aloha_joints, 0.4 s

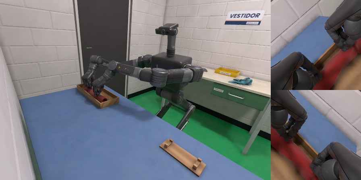R joints 67 53 -38 92 71 -76 9, 595 -311 853, -3 10 -99, 95 32 0, 0, tips 14 45 123, 21 49 125, 4 46 124, -12 47 122, -28 49 109. L joints 102 -9 -89 63 61 -68 64, 591 -190 854, -3 -10 -99, -96 26 0, 0, tips 13 -47 122, 22 -46 124, 6 -52 127, -12 -47 122, -27 -81 109. Torso joints 164. Base. Camera 980 582 1266, -63 -66 -41, -74 67 7
[1.782, -0.151, -1.547, 1.105, 1.059, -1.181, 1.122, 0.00, 0.013, -0.047, 0.122, 0.022, -0.046, 0.124, 0.006, -0.052, 0.127, -0.012, -0.047, 0.122, -0.027, -0.081, 0.109, 1.178, 0.931, -0.657, 1.606, 1.231, -1.328, 0.150, 0.00, 0.014, 0.045, 0.123, 0.021, 0.049, 0.125, 0.004, 0.046, 0.124, -0.012, 0.047, 0.122, -0.028, 0.049, 0.109, 0.164, 0.000, 0.000, 0.000]

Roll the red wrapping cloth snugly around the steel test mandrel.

[1.785, -0.176, -1.557, 1.008, 1.090, -1.139, 1.059, 0.01, 0.018, -0.069, 0.110, 0.019, -0.034, 0.118, 0.005, -0.040, 0.121, -0.012, -0.047, 0.122, -0.027, -0.079, 0.109, 1.210, 0.885, -0.671, 1.531, 1.213, -1.327, 0.116, 0.00, 0.019, 0.069, 0.110, 0.019, 0.031, 0.117, 0.005, 0.041, 0.121, -0.012, 0.047, 0.122, -0.028, 0.049, 0.109, 0.163, 0.000, 0.000, 0.000]
